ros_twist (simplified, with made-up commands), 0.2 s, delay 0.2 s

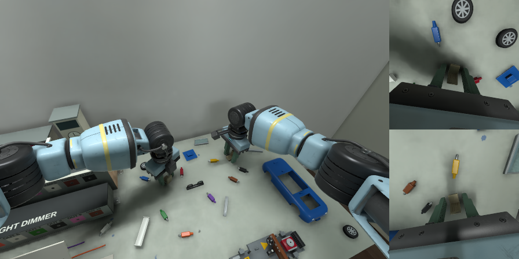R 624 -144 18, -1 6 -100, 88 48 1, 38. L 524 104 18, 1 1 -100, 79 -62 0, 38. Base. Head 0 42. Camera 170 0 573, 74 0 -67, 0 -100 0

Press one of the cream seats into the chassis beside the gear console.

right_twist: {linear: {x: 0.000, y: 0.002, z: 0.000}, angular: {x: 0.00, y: 0.00, z: 0.00}}
right_gripper: {position: 0.000}
left_twist: {linear: {x: 0.000, y: 0.000, z: -0.002}, angular: {x: 0.00, y: 0.00, z: 0.00}}
left_gripper: {position: 0.000}
cmd_vel: {linear: {x: 0.000, y: 0.000}, angular: {z: 0.00}}
head: {pan: 0.00, tilt: 0.00}
